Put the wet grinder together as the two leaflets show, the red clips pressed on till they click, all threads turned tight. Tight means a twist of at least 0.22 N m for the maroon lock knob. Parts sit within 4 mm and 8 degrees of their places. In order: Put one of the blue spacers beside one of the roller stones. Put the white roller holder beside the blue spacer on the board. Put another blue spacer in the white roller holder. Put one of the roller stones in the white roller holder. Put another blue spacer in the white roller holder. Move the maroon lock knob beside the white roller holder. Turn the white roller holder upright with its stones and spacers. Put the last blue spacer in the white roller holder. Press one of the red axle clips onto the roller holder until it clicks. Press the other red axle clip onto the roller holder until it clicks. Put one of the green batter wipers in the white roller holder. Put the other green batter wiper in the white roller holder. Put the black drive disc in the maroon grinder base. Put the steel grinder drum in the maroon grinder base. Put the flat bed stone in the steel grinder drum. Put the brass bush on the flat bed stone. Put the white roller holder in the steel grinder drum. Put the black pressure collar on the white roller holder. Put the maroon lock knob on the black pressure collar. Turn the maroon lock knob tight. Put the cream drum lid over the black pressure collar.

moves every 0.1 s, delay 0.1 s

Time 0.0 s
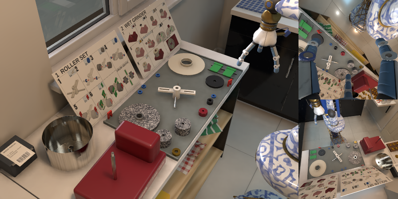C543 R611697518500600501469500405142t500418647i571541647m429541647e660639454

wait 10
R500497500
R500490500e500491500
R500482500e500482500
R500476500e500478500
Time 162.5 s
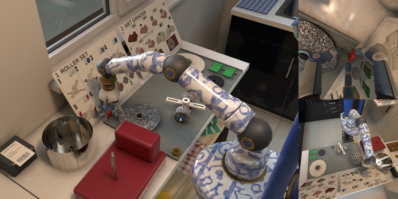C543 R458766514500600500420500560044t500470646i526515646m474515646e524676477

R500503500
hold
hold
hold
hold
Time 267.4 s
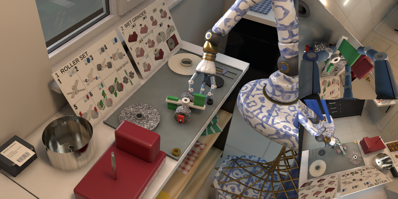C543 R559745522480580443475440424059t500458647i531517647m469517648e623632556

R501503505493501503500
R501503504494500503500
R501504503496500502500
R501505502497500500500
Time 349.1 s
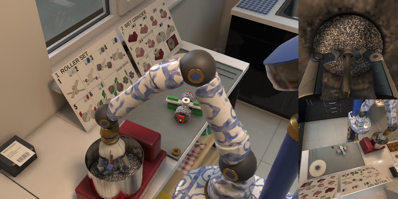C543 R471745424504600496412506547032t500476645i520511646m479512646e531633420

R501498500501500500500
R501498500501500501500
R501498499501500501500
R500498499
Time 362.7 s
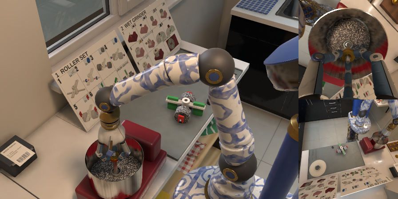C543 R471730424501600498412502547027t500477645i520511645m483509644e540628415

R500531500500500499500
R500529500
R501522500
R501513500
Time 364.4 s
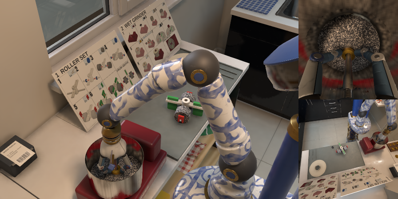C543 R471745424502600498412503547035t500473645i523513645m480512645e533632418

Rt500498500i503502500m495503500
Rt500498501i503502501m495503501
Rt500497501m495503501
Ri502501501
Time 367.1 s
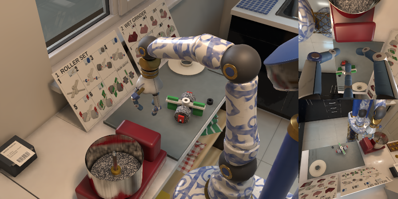C543 R505711470500600498458502591047t500468646i527516647m473516647e556624414

R532506544501518499500
R532506544501518499500
R532509543501517500500
R532513542501517500500
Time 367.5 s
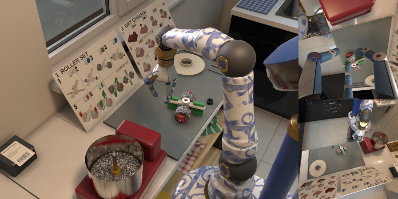C543 R518714489500600498483502598047t500468646i527516647m473516647e555626422

R531517541501516499500
R529521540501516499500
R528527538502515499500
R527531536502515500500
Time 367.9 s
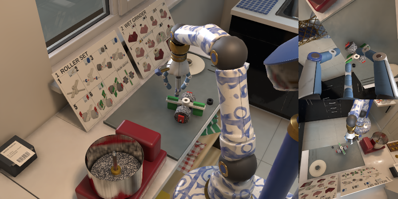C543 R530721504500600498504502600047t500468646i527516647m473516647e553630432

R525533535501514500500e501518533
R524535533501513500500
R520535528501511500500
R515533521501509500500
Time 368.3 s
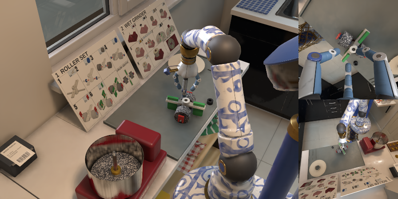C543 R541736519500600499524501597047t500468646i527516647m473516647e553638446

R509526512
R503518504501502500500
R500510500
R499505500
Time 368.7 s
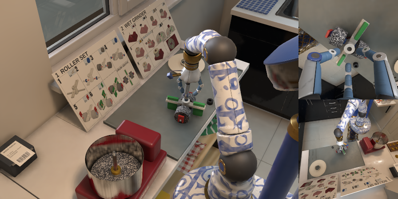C543 R544746523500600499531501595047t500468646i527516647m473516647e553644454

R499502500
hold
hold
hold
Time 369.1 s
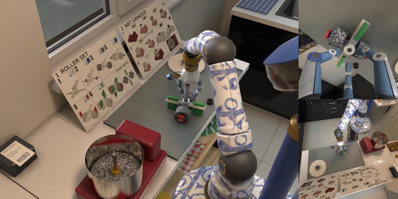C543 R544747523500600499531501595047t500468646i527516647m473516647e553644454

hold
R498507500501500500500
R496514500501500501500
R497517500
R499515500
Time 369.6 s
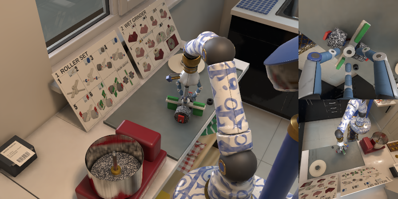C543 R543751523499600500531500595047t500468646i527516647m473516647e552646456

R500510500
R500505500
R500502500
hold
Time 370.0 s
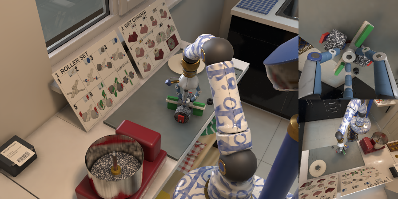C543 R543754523499600500531500595047t500468646i527516647m473516647e552647457

hold
Rt500502500i498499500m502499500
Rt500507500i493496500m507496500
Rt500511500i490494500m510494500
Rt500511500i490494500m510494500
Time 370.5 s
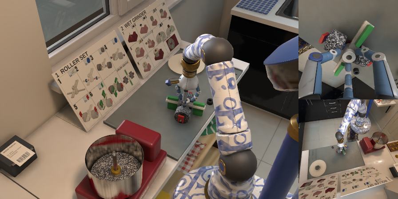C543 R543755523499600500531500595035t500474646i522513647m478513647e552647457

Rt500502499i495497498m504497498
Rt500509495i485491491m515492491
Rt500519489i473485481m527485482
Rt500525486i467482476m533482476
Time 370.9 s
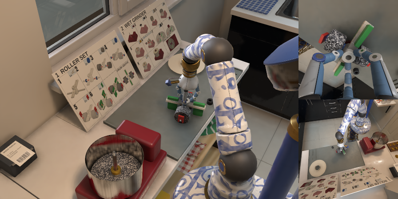C543 R543755523499600500531500595029t500478645i520511646m480511646e552647457

Ri468483477m532483477
hold
Rm532483478
hold
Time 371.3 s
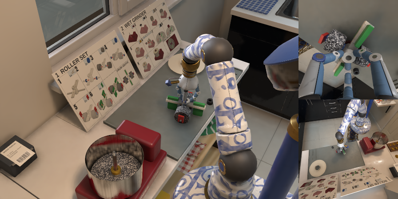C543 R543755523499600500531500595027t500479645i519511645m480510645e552647457

hold
hold
R500498500
R500494500
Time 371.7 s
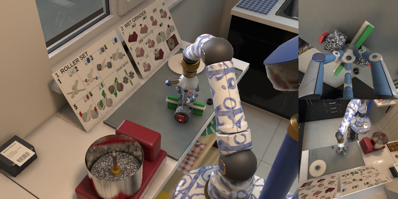C543 R543755523499600500531500595027t500479645i519511645m480510645e552647457

R500488500
R500478499
R499471498
R497465495
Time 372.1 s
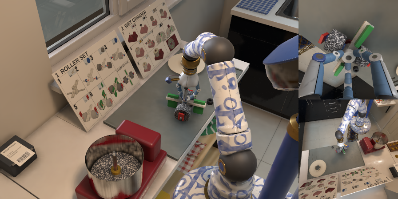C543 R542748523499600500531500595027t500479645i519511646m480510646e552644454

R494464491500501500500
R489463484
R485462478500501500500
R482459474500502500500
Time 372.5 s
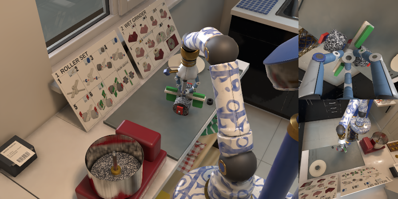C543 R539736518499600501532500595027t500479645i519511646m480510646e552639448

R482459473
R482459473
R482459473499502500500
R481460472
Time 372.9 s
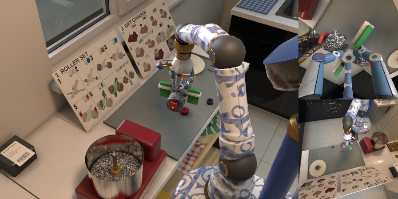C543 R530718505499600501534500594027t500479645i519511646m480510646e553630431

R480463471499502500500
R479465469500502500500
R478468466500502500500t500523488m533484478
R476472464499502500500
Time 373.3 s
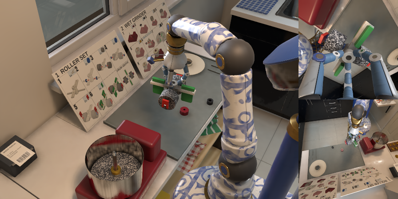C543 R521704492499600501537499593027t500479645i519511646m480510646e556626420

R475476463499502500500
R474480462499502500500
R474483461499502500500
R473485460499502500500
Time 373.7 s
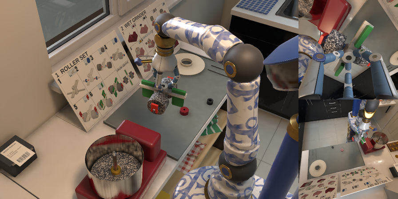C543 R512697478499600500539500592027t500479645i519511646m481511646e558624413

R473487460499503500500
R473489459
R473490459500502500500
R473492459500502500500
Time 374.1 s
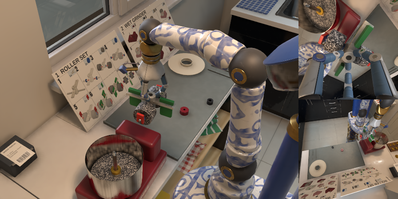C543 R500693460500600500542500591027t500479645i519510646m481511646e560623407

R472493458499503500500
R472496459
R472498459499502500500
R473500459499503500500
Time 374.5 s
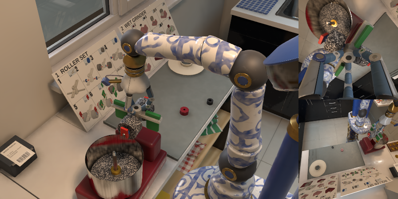C543 R487693441501600500546500589027t500479645i519510646m481511646e558623404

R475501460
R478501465500502501500
R481500471500502501500
R487503481i467484478m532483477
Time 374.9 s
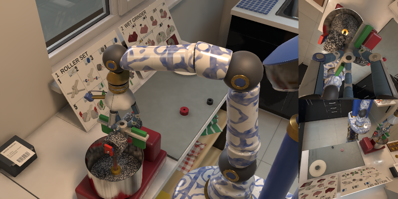C543 R478694427500600500549500587027t500479645i519510646m481511646e555623404

R494506490
R499504497
R500501500
hold
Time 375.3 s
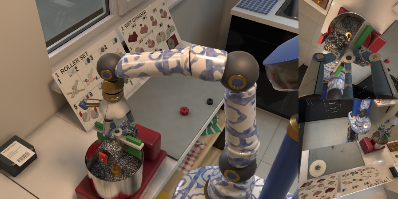C543 R475697423500600500549500587027t500479645i519511646m481511646e553624405

R501497500
hold
hold
hold
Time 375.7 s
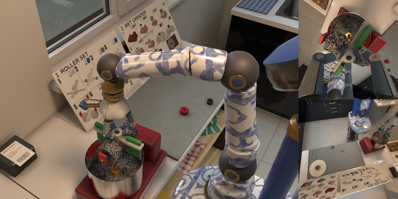C543 R475698423500600499549500587027t500479645i519511646m481511646e553624405

R498501500
R495506500500500499500
R491512500
R490516500501500499500
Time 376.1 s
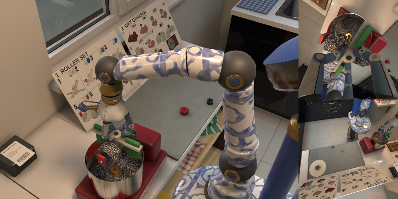C543 R474700423501600499549500587027t500479645i519511646m481511646e551624406

R494516499
R499514499
R501513500
R501511500
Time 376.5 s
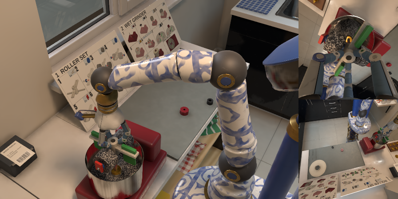C543 R471709423502600500549499587027t500479645i519511646m481511646e547625408

R501509500
R501507500
R501503500
hold
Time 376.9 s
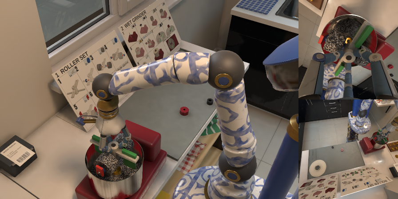C543 R471714423502600500549499587027t500479645i519511646m481511646e545626408

hold
hold
R501500500
R501506500
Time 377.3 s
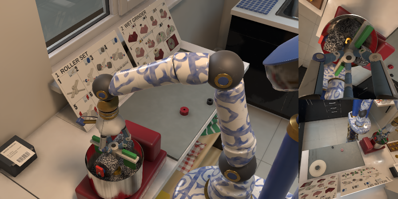C543 R471714423501600500549499587027t500479645i519511646m481511646e545626408

R501514500
R501519499t500522488i467484476m533484476
R501520499e493502507
R502519500500501501500
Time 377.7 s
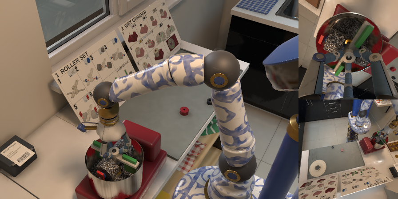C543 R471722423502600500549499587027t500479645i519511646m481511646e543626409

R502515500
R501509499500500500500
hold
R501498500
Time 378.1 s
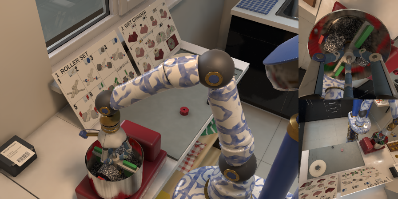C543 R471729423501600500550499587027t500479645i519511646m481511646e540627412

hold
hold
hold
R501498500
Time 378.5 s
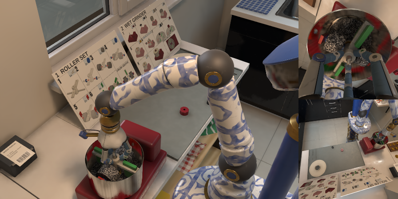C543 R471729423501600500550499587027t500479645i519511646m481511646e540627412

R501500500
R501502500
R501502500
R502501500
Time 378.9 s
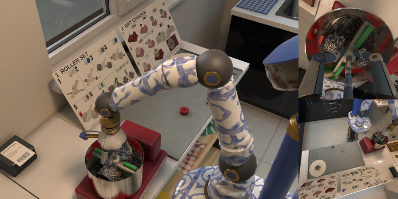C543 R471731423501600500550499587027t500479645i519511646m481511646e540628412

R502500500
hold
R501497500500500500500
hold
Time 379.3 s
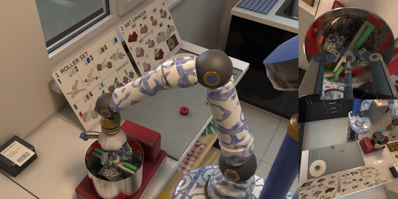C543 R471731423501600500550499587027t500479645i519511646m481511645e539628412

R501497500
hold
hold
hold
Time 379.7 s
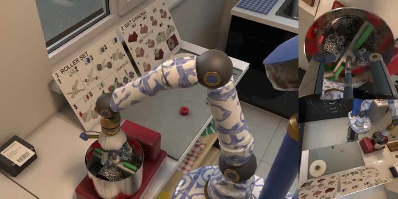C543 R471731423501600500550499587027t500479645i519511646m481511645e540628412

Rt500521489i468484478m532485478
R501500500t500510496i483492492m517492492
Rt500499500i499500500m500500501
Ri501500500m499500500
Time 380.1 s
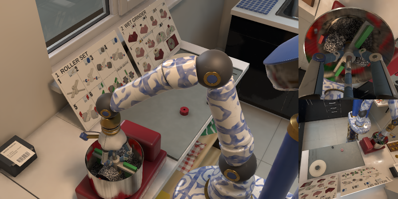C543 R471731423501600500550499587028t500479645i520511646m481511646e539628412

Rt500499500i501501500m499501500
Rt500499499m499501499
Rt500497500i502502500m498502500
Rt500494501i505503500m495503500
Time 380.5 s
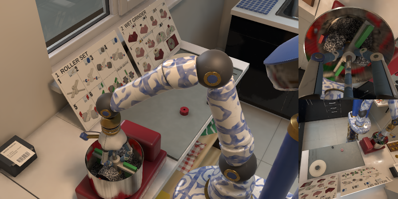C543 R471731423501600500550499587033t500476645i522512646m479512646e539628412

Rt500494501i505504500
Rt500496501i503502500
hold
Rm499501500
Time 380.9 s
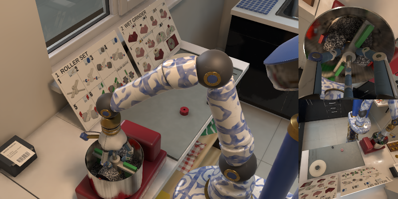C543 R471731423501600500550499587044t500470646i527515646m474515646e539628412

hold
Rt500499500
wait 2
R500492500
R500482500
R500470500
